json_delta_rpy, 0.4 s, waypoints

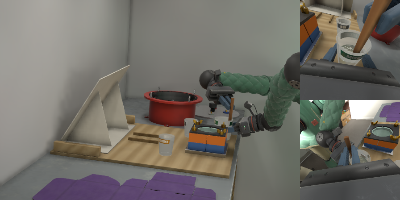R 571 -452 147, -18 91 -37, 98 19 1, 11. L 599 -449 51, 82 -47 -32, -50 -87 0, 68. Base. Camera 1301 1446 576, -20 -96 -21, -98 19 7

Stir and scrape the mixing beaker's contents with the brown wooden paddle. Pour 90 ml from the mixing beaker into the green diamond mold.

{"right": {"position": {"x": 17.5, "y": -42.4, "z": -1.4}, "rotation": {"roll": -0.2, "pitch": 0.3, "yaw": 0.2}, "grip": 0.00}, "left": {"position": {"x": 0.5, "y": 0.2, "z": 0.6}, "rotation": {"roll": 0.1, "pitch": -0.1, "yaw": 0.0}, "grip": 0.58}, "base": {"forward": 0.1, "left": 0.1, "turn_left": 0.0}}
